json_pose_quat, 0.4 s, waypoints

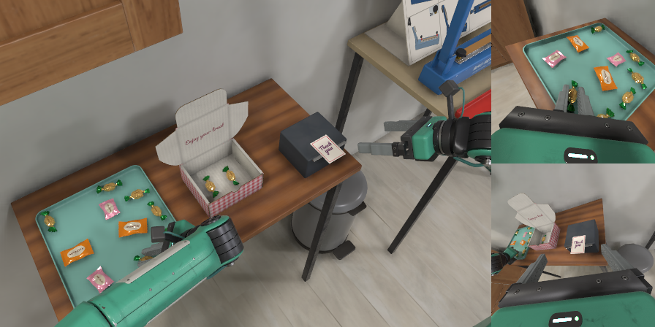R 508 -280 980, 78 34 -53, 22 -93 -28, 110. L 614 231 822, 52 58 -63, 74 -67 -1, 18. Base. Camera 206 261 1651, 48 -33 -81, -56 -83 0
{"right": {"position": [0.508, -0.280, 0.980], "rotation": [0.178, -0.874, -0.034, -0.451], "gripper": 0.110}, "left": {"position": [0.614, 0.231, 0.822], "rotation": [0.177, -0.826, -0.365, -0.392], "gripper": 0.018}, "base": [0.000, 0.000, 0.000]}

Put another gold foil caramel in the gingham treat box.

{"left": {"position": [0.610, 0.216, 0.859], "rotation": [0.147, -0.861, -0.300, -0.383], "gripper": 0.015}}
